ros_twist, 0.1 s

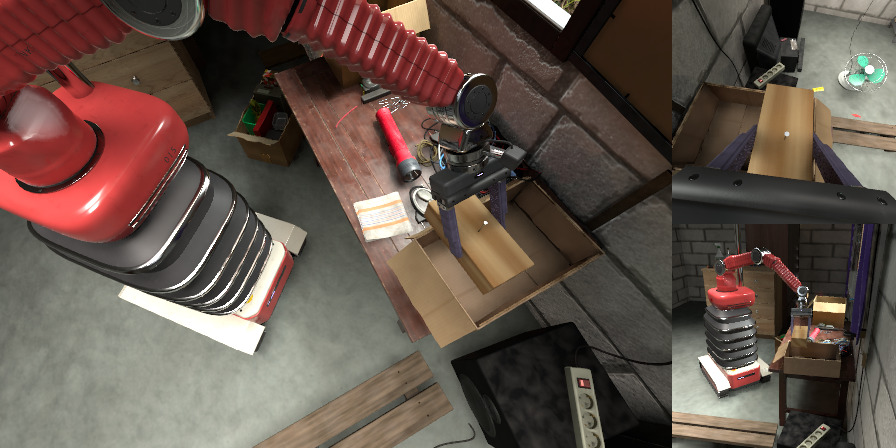R 824 153 198, 42 -36 -83, -66 -75 -1, 90. Camera 696 -145 791, -22 36 -91, 93 36 -9

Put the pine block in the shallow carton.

twist: {linear: {x: 0.011, y: -0.019, z: -0.010}, angular: {x: 0.00, y: 0.00, z: 0.00}}
gripper: {position: 0.075}
